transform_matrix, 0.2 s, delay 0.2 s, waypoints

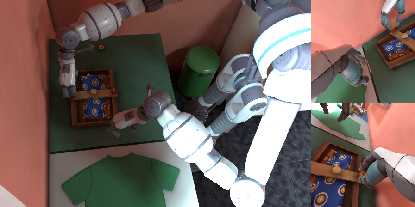R 747 -81 93, 0 0 -100, 26 97 0, 18, tips 21 37 153, 34 74 154, 10 78 154. L 533 169 135, -1 0 -100, -100 -9 1, 43, tips 21 -27 153, 34 -90 154, 9 -90 154. Base. Camera 619 727 1349, -17 -48 -86, -98 16 11
right matrix: -0.966 0.258 0.000 0.747 0.258 0.966 0.004 -0.081 0.001 0.003 -1.000 0.093; gripper: 0.018; thumb: 0.021 0.037 0.153; index: 0.034 0.074 0.154; middle: 0.010 0.078 0.154
left matrix: 0.090 -0.996 -0.007 0.533 -0.996 -0.090 0.001 0.169 -0.001 0.007 -1.000 0.135; gripper: 0.043; thumb: 0.021 -0.027 0.153; index: 0.034 -0.090 0.154; middle: 0.009 -0.090 0.154
base: 0.000 0.000 0.000

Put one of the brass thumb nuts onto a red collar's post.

right matrix: -0.966 0.258 0.000 0.746 0.258 0.966 0.003 -0.081 0.001 0.003 -1.000 0.088; gripper: 0.003; thumb: 0.023 0.056 0.148; index: 0.032 0.066 0.152; middle: 0.009 0.069 0.150
left matrix: 0.085 -0.996 -0.006 0.533 -0.996 -0.085 -0.002 0.169 0.001 0.006 -1.000 0.135; thumb: 0.021 -0.026 0.153; index: 0.034 -0.091 0.154; middle: 0.010 -0.091 0.155
